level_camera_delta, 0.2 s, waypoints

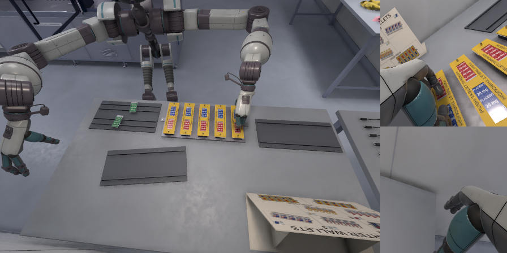R -595 602 289, 0 100 0, -44 0 -90, 119, tips 21 -14 152, 30 130 154, 6 130 154. L 222 732 533, 1 100 -2, 11 2 99, 13, tips 24 -35 133, 26 -81 135, 8 -55 93. Base. Camera 761, -2 82 57, 100 3 0

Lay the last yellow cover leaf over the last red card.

R500500500t500500500i500500500m500500500 L500479501500500500499t500500500i500499500m500500500 B500500500
